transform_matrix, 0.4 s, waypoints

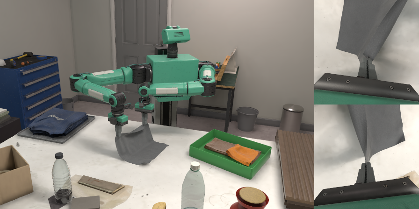R 490 -442 951, -1 1 -100, 79 61 0, 2. L 356 -263 950, 0 1 -100, -56 -83 -1, 3. Base. Camera 1968 -614 1687, -90 24 -35, 25 97 2
right matrix: -0.611 0.792 -0.010 0.490 0.792 0.611 0.006 -0.442 0.011 -0.004 -1.000 0.951; gripper: 0.002
left matrix: 0.829 -0.559 0.004 0.356 -0.559 -0.829 0.008 -0.263 -0.001 -0.009 -1.000 0.950; gripper: 0.003
base: 0.000 0.000 0.000

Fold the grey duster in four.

right matrix: -0.611 0.792 -0.011 0.489 0.792 0.611 0.007 -0.443 0.012 -0.004 -1.000 0.949; gripper: 0.004
left matrix: 0.829 -0.559 0.005 0.355 -0.559 -0.829 0.003 -0.264 0.003 -0.005 -1.000 0.949; gripper: 0.002
